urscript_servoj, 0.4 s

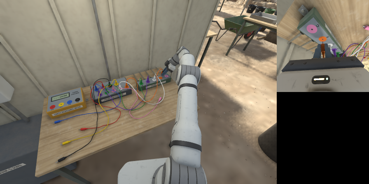R joints 19 70 37 30 78 -105, 798 -135 98, 11 49 -87, -98 21 -1, 12. Torso joints 500. Base. Camera 4 142 732, 69 -7 -72, -9 -100 0
servoj([0.3292, 1.2298, 0.6475, 0.5320, 1.3590, -1.8334])
rq_move(227)
set_torso([0.500])
set_base([0.000, 0.000, 0.0000])

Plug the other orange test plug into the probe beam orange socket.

servoj([0.3221, 1.2451, 0.6593, 0.5358, 1.3320, -1.8413])
rq_move(255)
set_base([0.000, 0.000, 0.0003])
